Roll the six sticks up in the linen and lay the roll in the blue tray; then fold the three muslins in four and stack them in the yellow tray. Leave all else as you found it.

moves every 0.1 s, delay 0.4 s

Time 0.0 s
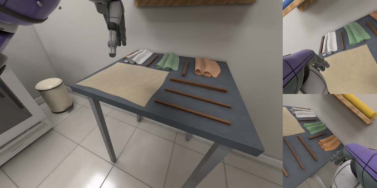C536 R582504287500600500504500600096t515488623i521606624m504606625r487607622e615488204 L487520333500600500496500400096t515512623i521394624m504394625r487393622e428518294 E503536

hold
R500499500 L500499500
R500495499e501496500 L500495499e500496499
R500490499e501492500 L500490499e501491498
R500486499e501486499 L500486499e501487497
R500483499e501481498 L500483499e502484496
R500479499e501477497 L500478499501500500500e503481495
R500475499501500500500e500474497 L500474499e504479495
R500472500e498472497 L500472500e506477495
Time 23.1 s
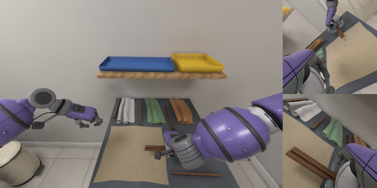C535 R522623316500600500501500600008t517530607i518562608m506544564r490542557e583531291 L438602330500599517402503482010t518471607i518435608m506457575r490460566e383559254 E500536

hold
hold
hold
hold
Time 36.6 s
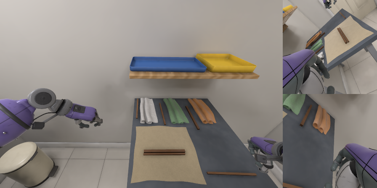C535 R607610298518598488532505594016t517525607i517569608m506543574r490540566e625548213 L443603331500599517402503483010t518471607i518435608m506457575r490460566e387560256 E500536

R488508500502491505500e470543492
R487507502503491505500e471538496
R485507504504492504500e472534499
R485506506504492504500e473529502
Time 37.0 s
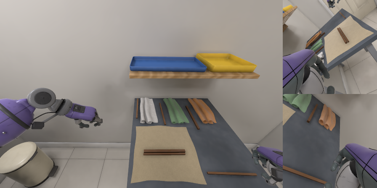C535 R607613291510599489526508596016t517525607i517569608m506543574r490540566e615566200 L443602331500599517402503483010t518471607i518435608m506457575r490460566e387560256 E500536

R485505506504493503500e477524504
R487503505503494503500e481519504
R489502504503495502500e484515504
R493500504502496501500e489509503
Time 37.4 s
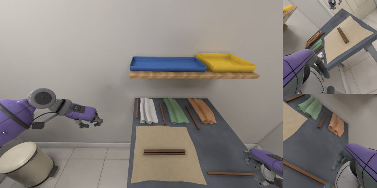C535 R601617292504600494514505599016t517525607i517569608m506543574r490540566e603583198 L443603331500599517402503483010t518471607i518435608m506457575r490460566e387560256 E500536

R497501502e494505502
Re498502501
hold
hold
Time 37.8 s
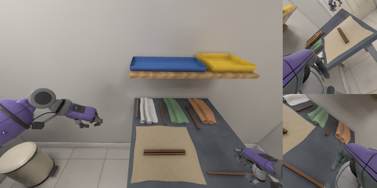C535 R595618295500600499504501600016t517525607i517569608m506543574r490540566e594591200 L443602331500599517402503483010t518471607i518435608m506457575r490460566e387560256 E500536

R500504500t500501500i500499500
R500510500t500503500i500497500
R500517500t500503499i500498499
R500521499t500502500i500498500
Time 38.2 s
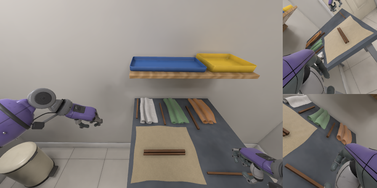C535 R594619295500600500502500600016t517525607i517569608m506543574r490540566e593593201 L443603331500599517402503483010t518471607i518435608m506457575r490460566e387560256 E500536

R500522499t500500499i500498499
R501520500t500502499i500496499m500500498r500500498
R500516500t500499500i500499500m500500501r500500501
R500512500t500502500i500498500m500500499r500501500
